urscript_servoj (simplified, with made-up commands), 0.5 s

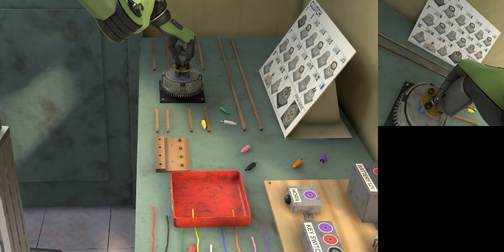R joints -3 39 89 -90 95, 371 -518 110, -2 -3 -100, -8 -100 4, 1, tips 15 35 124, 16 57 125, 6 44 72, -10 40 64. Torso joints 917. Base. Camera -1140 -619 814, 85 4 -53, 7 -100 3
servoj([-0.0474, 0.6780, 1.5451, -1.5732, 1.6570])
rq_move(253)
set_thumb([0.015, 0.035, 0.124])
set_index([0.016, 0.057, 0.125])
set_middle([0.006, 0.044, 0.072])
set_ring([-0.010, 0.040, 0.064])
set_torso([0.917])
set_base([0.000, 0.000, 0.0000])

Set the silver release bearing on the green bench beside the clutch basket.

servoj([-0.0563, 0.6937, 1.5908, -1.6078, 1.6559])
rq_move(255)
set_thumb([0.016, 0.045, 0.121])
set_index([0.018, 0.049, 0.122])
set_middle([0.006, 0.044, 0.067])
set_ring([-0.010, 0.040, 0.059])
set_base([0.000, 0.000, 0.0003])
